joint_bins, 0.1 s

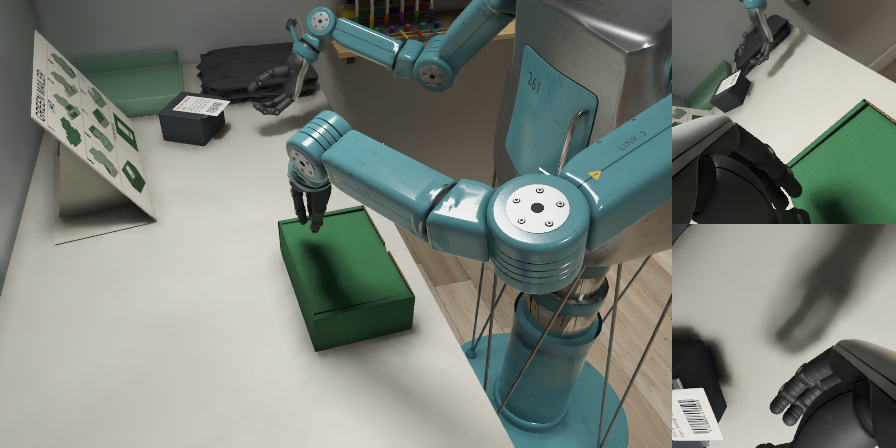R joints 18 30 36 78 52 -78 136, 515 -558 106, 97 17 -19, -20 8 -98, 28, tips 15 25 124, 21 68 126, 4 68 125. L joints 76 19 -79 81 87 -58 -30, 502 -19 150, 1 0 -100, -10 100 0, 11, tips 15 -34 124, 21 -59 125, 4 -60 126. Torso joints 309. Base. Camera 640 700 722, -19 -76 -62, -97 25 -1

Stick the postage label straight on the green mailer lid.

133 129 126 117 127 134 123 76 128 128 128 128 128 128 128 128 128 128 128 128 128 128 128 128 28 128 128 128 128 128 128 128 128 128 128 128 128 128
